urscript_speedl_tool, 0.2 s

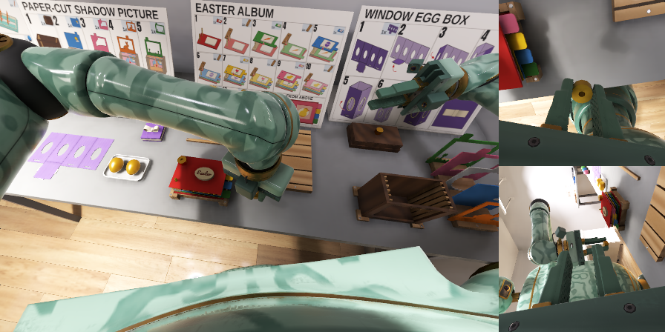R 279 281 327, -98 12 -17, 10 98 15, 24. L 13 379 153, 1 100 1, 86 0 -50, 21. Base. Head -7 60. Camera 480, 0 87 50, 100 0 0

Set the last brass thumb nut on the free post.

speedl(in_tool([0.000, 0.000, 0.000, 0.00, 0.00, 0.00]), a=5) # right
rq_move(199) # right
speedl(in_tool([-0.057, -0.229, -0.002, 0.01, 0.01, -0.70]), a=5) # left
rq_move(254) # left
set_base([0.000, 0.000, 0.00])
set_head([0.00, 0.00])
